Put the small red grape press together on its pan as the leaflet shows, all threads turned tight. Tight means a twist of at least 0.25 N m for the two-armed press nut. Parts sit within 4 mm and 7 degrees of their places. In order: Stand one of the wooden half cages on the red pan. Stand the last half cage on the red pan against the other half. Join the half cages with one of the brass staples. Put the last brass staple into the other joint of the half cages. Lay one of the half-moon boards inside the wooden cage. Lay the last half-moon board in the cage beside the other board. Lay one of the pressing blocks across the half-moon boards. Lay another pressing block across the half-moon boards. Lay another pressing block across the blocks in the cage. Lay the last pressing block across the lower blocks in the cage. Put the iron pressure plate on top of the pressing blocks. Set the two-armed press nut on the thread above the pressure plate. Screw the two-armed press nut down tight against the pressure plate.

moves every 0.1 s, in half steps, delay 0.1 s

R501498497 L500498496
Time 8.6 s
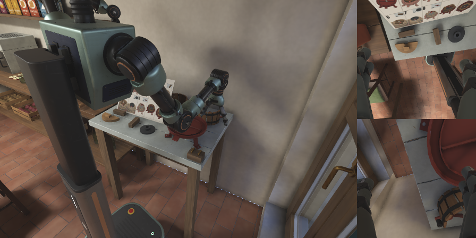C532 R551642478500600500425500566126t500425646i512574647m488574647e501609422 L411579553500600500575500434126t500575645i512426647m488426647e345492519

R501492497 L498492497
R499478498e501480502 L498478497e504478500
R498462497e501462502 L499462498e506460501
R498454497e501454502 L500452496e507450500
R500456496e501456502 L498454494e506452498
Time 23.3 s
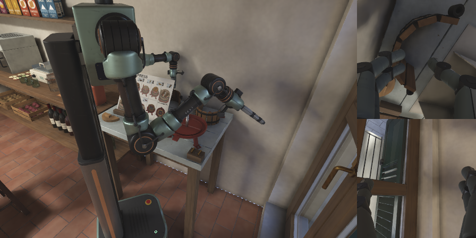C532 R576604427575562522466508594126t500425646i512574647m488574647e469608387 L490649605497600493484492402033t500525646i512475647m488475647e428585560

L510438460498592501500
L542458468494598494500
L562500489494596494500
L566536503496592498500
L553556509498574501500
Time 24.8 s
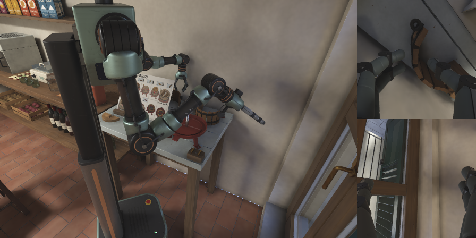C532 R576604427575562522466508594126t500425646i512574647m488574647e469608387 L505654600492600498403492476031t500524646i512476647m488476647e446586553

L496532498t500495500i500505500m500505500
L499530498t500495500i500505500m500505500
L499524498t500495500i500505500m500505500
Lt500495500i500505500m500505500
Lt500495500i500505500m500505500
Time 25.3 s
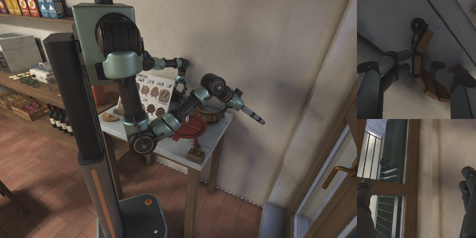C532 R576604427575562522466508594126t500425646i512574647m488574647e469608387 L505662601492600498403492476015t500516646i512484647m488484647e449586552

Lt500495500i500505500m500505500
L496498498t500500499i500505500m500505500
Lt500498499i500501499m500501499
Lt500490496i500507497m500507497
Lt500481491i500512494m500512494
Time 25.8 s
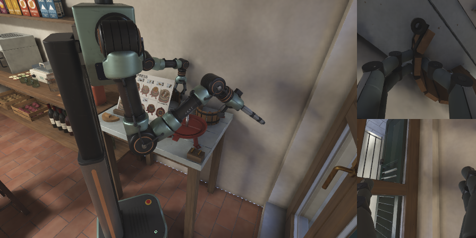C532 R576604427575562522466508594126t500425646i512574647m488574647e469608387 L504662601493600499403492476007t500513646i512489647m488489647e449586552

Lt500476488i500517492m500517492
L499496498t500478488
hold
Li500517492
hold
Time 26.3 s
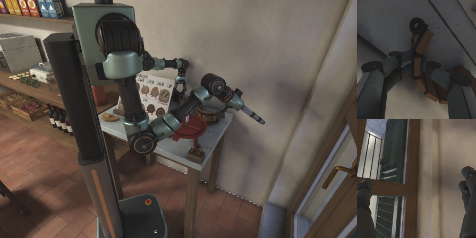C532 R576604427575562522466508594126t500425646i512574647m488574647e469608387 L504662601493600498403492476004t500511645i512489646m488489646e449586552

hold
L497496499
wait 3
L497492499
L497484499
L499472498
L498456497
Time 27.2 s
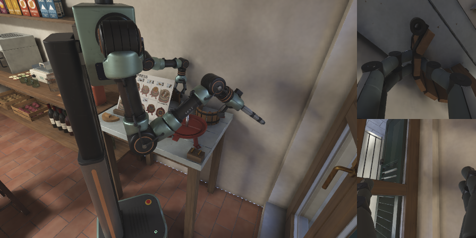C532 R576604427575562522466508594126t500425646i512574647m488574647e469608387 L504661601493600498403492476004t500511645i512490646m488489646e448586552

L495428492502498499500
L491402487501496497500
L484386479501492494500
L479382471502488492500
L474376464503488491500
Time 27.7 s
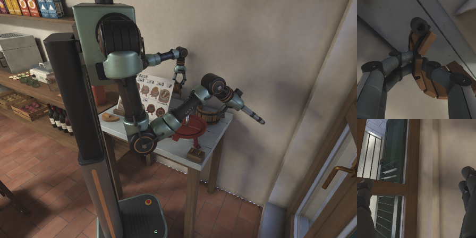C532 R576604427575562522466508594126t500425646i512574647m488574647e468608387 L503639598497600499404497472004t500511645i512490645m488489646e439587556

L472372461502490492500
L469372463502492492500
L467372464502494492500
L462374463501498494500
L458374461500500496500
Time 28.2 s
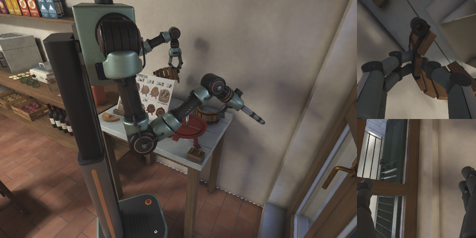C532 R576604427575562522466508594126t500425646i512574647m488574647e469608387 L495606589505600502406506465004t500511645i512490645m488490646e422578567

L453390457496496500500
L451408453492492503500
L461440461492490505500
L472464471493492504500
L485484484495494503500i500515494m500517492
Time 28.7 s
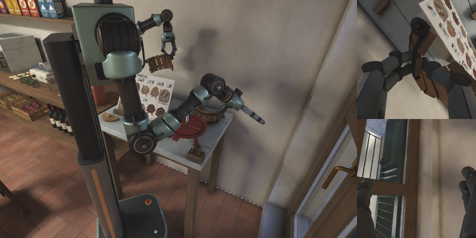C532 R575604427575562522466508594126t500425646i512574647m488574647e469608387 L485584578505600499408504461004t500511645i512490646m488490646e409556579

hold
hold
hold
hold
hold
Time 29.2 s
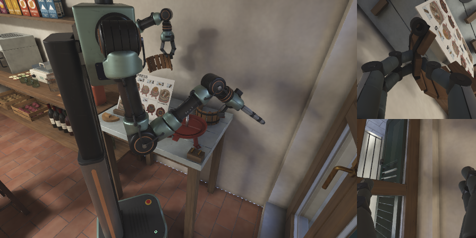C532 R576604427575562522466508594126t500425646i512574647m488574647e469608387 L484583577504600497409502459004t500511645i512490646m488490646e408553579

hold
L494496494
hold
hold
L496496498
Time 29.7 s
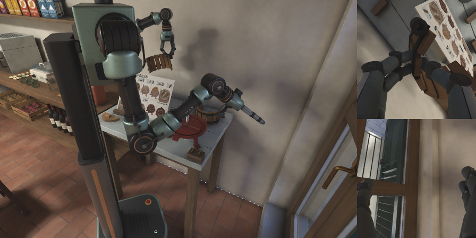C532 R576604427575562522466508594126t500425646i512574647m488574647e469608387 L484583577504600497409502459004t500511645i512490646m488490646e407552580

hold
B497498496
B489491484
B478482468
B467474453
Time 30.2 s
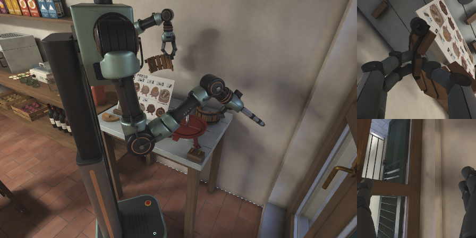C532 R573605418576563518470508595126t500425646i512574647m488574647e463608380 L488584572504600496407502463004t500511645i512490646m488490646e410552576

B458469441
B452465433
B451464430
B453465432
B457468438
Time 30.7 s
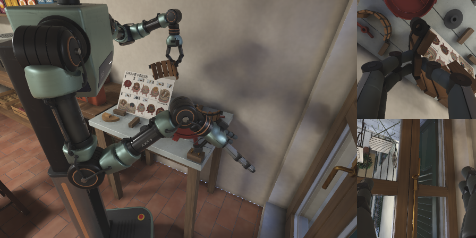C532 R546604361578562502491507599126t500425646i512574647m488574647e437608354 L496582529503600497401503484004t500511645i512490646m488490646e421551556

B466474450
B477483466
B488491481
hold
hold
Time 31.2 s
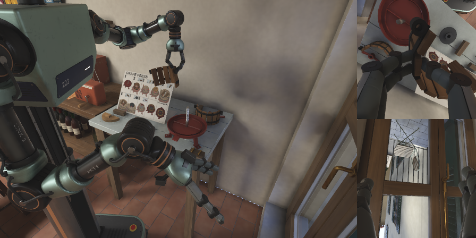C532 R524604331578562492505507600126t500425646i512574647m488574647e411608337 L498582505503600496400503498004t500511645i512490646m488490646e429553538

hold
hold
hold
hold
hold
